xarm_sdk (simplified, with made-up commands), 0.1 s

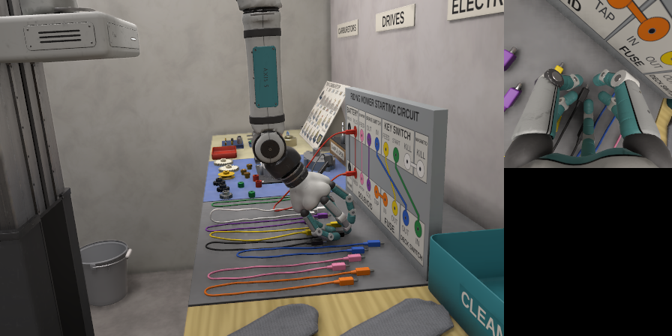R 610 -24 26, 61 -1 -79, -25 -95 -18, 36, tips 0 -27 146, 25 -8 147, 15 21 146, -14 21 146, -25 -9 146. Base. Camera 375 -941 416, 5 97 -25, 100 -6 -6
arm.set_servo_cartesian([609.8, -23.5, 25.5, -166.9, -35.7, -22.3])
arm.set_gripper_position(193)
arm.move_thumb(0.0, -26.6, 146.5)
arm.move_index(25.4, -8.2, 146.6)
arm.move_middle(15.3, 21.3, 146.1)
arm.move_ring(-13.8, 21.0, 146.3)
arm.move_little(-24.6, -8.8, 146.0)
base.move(0.0, 0.0, 0.0)

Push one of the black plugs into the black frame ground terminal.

arm.set_servo_cartesian([609.4, -23.8, 24.7, -166.7, -35.7, -22.5])
arm.set_gripper_position(207)
arm.move_thumb(0.0, -26.5, 146.3)
arm.move_index(25.3, -8.2, 146.5)
arm.move_middle(15.4, 21.5, 146.2)
arm.move_ring(-18.8, 23.0, 147.3)
arm.move_little(-25.9, -8.4, 146.4)
